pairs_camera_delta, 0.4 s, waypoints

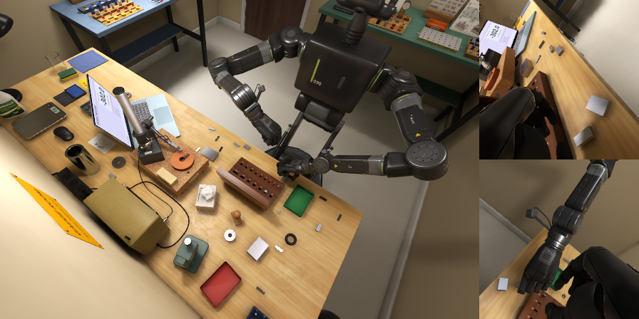R 124 -74 902, 8 58 81, 85 39 -35, 10, tips 15 29 124, 16 65 125, 7 44 74, -10 40 66, -22 39 59. L 207 75 1040, -23 65 72, 80 55 -24, 14, tips 17 -27 106, 17 -67 108, 6 -43 74, -10 -41 66, -21 -39 59. Base. Camera 1712, 4 -54 -84

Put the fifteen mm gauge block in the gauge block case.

R: position x=+0 y=+0 z=+0 grip=+1 thumb thumb_x=+0 thumb_y=+0 thumb_z=+0 index index_x=+0 index_y=+0 index_z=+0 middle middle_x=+0 middle_y=+0 middle_z=+0 ring ring_x=+0 ring_y=+0 ring_z=+0 little little_x=+0 little_y=+0 little_z=+0 | L: position x=-1 y=+27 z=+43 rotation rx=-0.3 ry=+0.1 rz=+0.6 grip=+1 thumb thumb_x=+0 thumb_y=+1 thumb_z=+1 index index_x=+0 index_y=-1 index_z=+1 middle middle_x=+0 middle_y=+0 middle_z=+0 ring ring_x=+0 ring_y=+0 ring_z=+0 little little_x=-1 little_y=+0 little_z=+0 | base forward=+0 left=+0 turn_left=+0.0
